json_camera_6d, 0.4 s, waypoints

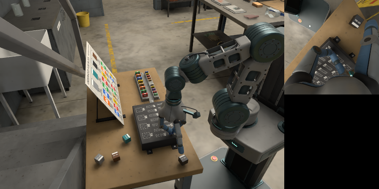R 125 151 886, 5 78 62, -98 16 -13, 0, tips 0 -9 155, 118 0 143, 0 5 153, -118 0 143. Base. Camera 745, -5 -78 -62
{"arm": {"position": [0.125, 0.151, 0.886], "rotation": [0.198, 0.601, -0.774, -0.979, 0.160, -0.126], "gripper": 0.000, "thumb": [0.000, -0.009, 0.155], "index": [0.118, 0.000, 0.143], "middle": [0.000, 0.005, 0.153], "ring": [-0.118, 0.000, 0.143]}, "base": [0.000, 0.000, 0.000]}

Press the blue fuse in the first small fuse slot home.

{"arm": {"position": [0.124, 0.149, 0.889], "rotation": [0.199, 0.601, -0.774, -0.979, 0.161, -0.127], "gripper": 0.000, "thumb": [0.000, -0.008, 0.155], "index": [0.111, 0.000, 0.148], "middle": [0.000, 0.005, 0.153], "ring": [-0.111, 0.000, 0.148]}, "base": [0.000, 0.000, 0.000]}
